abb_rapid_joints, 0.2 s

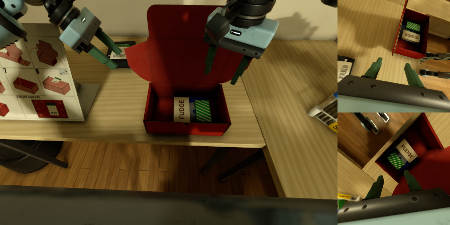R joints 152 29 -106 102 -64 85 -82, 480 -114 1014, 1 0 -100, 50 87 1, 57. L joints 117 46 -71 89 -68 80 -44, 570 179 988, 3 -58 -81, -100 -5 0, 62. Torso joints 353. Base. Head 2 56. Camera 204 3 1242, 56 2 -83, 4 -100 0
T_ROB_R: MoveAbsJ [152.3,29.3,-105.9,102.4,-64.0,84.6,-82.0], vmax, fine, tool0;
T_ROB_R: g_MoveTo 56.7;
T_ROB_L: MoveAbsJ [116.7,46.5,-71.0,88.9,-68.3,80.4,-44.0], vmax, fine, tool0;
T_ROB_L: g_MoveTo 61.6;
Set_torso [352.6];
Set_base [0.0,0.0,0.0];
Set_head [2.2,55.6];

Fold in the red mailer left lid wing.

T_ROB_R: MoveAbsJ [154.3,28.7,-102.6,98.3,-61.3,90.1,-68.7], vmax, fine, tool0;
T_ROB_L: MoveAbsJ [116.5,45.9,-71.1,89.1,-68.7,79.9,-43.4], vmax, fine, tool0;
Set_base [-0.1,0.1,0.0];
